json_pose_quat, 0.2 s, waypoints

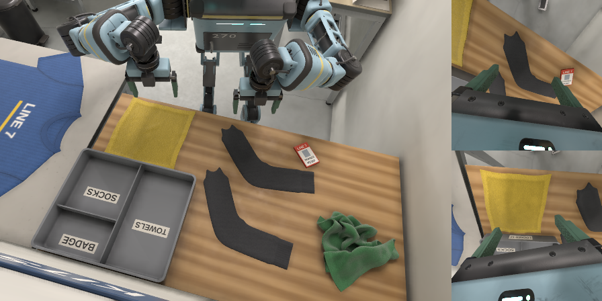R 445 -279 1018, 1 0 -100, 0 100 0, 110. L 494 27 995, 1 0 -100, 0 100 0, 110. Base. Camera 1001 -117 1698, -46 6 -89, 4 100 5
{"right": {"position": [0.445, -0.279, 1.018], "rotation": [0.004, 0.000, 1.000, 0.000], "gripper": 0.110}, "left": {"position": [0.494, 0.027, 0.995], "rotation": [0.003, -0.001, 1.000, 0.000], "gripper": 0.110}, "base": [0.000, 0.000, 0.000]}

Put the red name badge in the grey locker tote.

{"right": {"position": [0.450, -0.278, 1.016], "rotation": [0.001, 0.000, 1.000, 0.000]}, "left": {"position": [0.498, 0.027, 0.993], "rotation": [0.000, -0.001, 1.000, -0.001]}, "base": [0.034, 0.003, 0.005]}
